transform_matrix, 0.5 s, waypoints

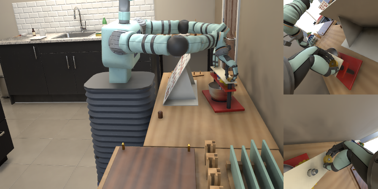R 587 -216 175, 0 0 -100, 53 -85 0, 23, tips 11 21 105, 22 54 106, 6 58 106. L 543 37 173, 0 0 -100, 22 98 0, 22, tips 15 -23 104, 19 -60 105, 4 -56 105. Base. Camera 392 -1502 605, -18 91 -36, 98 16 -7
right matrix: 0.847 0.532 0.000 0.587 0.532 -0.847 -0.002 -0.216 -0.001 0.002 -1.000 0.175; gripper: 0.023; thumb: 0.011 0.021 0.105; index: 0.022 0.054 0.106; middle: 0.006 0.058 0.106
left matrix: -0.975 0.221 -0.001 0.543 0.221 0.975 -0.001 0.037 0.001 -0.002 -1.000 0.173; gripper: 0.022; thumb: 0.015 -0.023 0.104; index: 0.019 -0.060 0.105; middle: 0.004 -0.056 0.105
base: 0.000 0.000 0.000

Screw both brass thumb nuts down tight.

right matrix: 0.452 0.892 0.001 0.585 0.892 -0.452 -0.004 -0.218 -0.003 0.003 -1.000 0.175; gripper: 0.038; thumb: 0.011 0.015 0.105; index: 0.019 0.067 0.105; middle: 0.006 0.064 0.106
left matrix: -0.949 -0.315 -0.004 0.541 -0.315 0.949 0.003 0.038 0.003 0.004 -1.000 0.173; gripper: 0.039; thumb: 0.013 -0.013 0.104; index: 0.020 -0.064 0.105; middle: 0.006 -0.066 0.105
